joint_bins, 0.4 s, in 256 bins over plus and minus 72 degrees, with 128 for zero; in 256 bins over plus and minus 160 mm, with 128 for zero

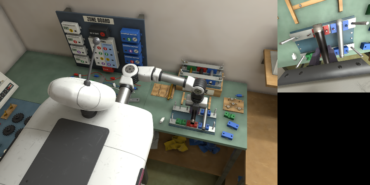R joints -9 99 91 104 82 87 85, 604 -339 939, 0 1 -100, 0 -100 -1, 26. Torso joints 645. Base. Camera -185 -329 2034, 60 24 -76, 29 -95 -8

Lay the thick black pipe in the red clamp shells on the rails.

128 126 130 129 131 126 127 1 128 128 128 128
